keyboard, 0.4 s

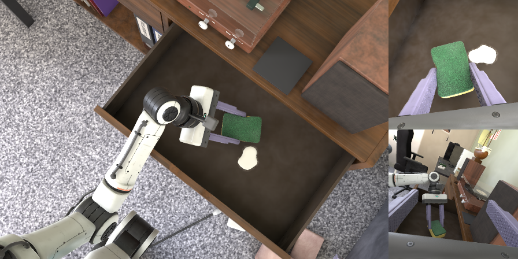R 305 747 -71, -71 7 70, 66 -28 70, 128. L 111 1046 161, 66 75 -6, -23 13 -96, 58. Camera 1715, 1 99 15, 100 -1 0

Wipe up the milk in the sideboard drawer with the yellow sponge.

L> d9 r2 s41 i2 e16 x1
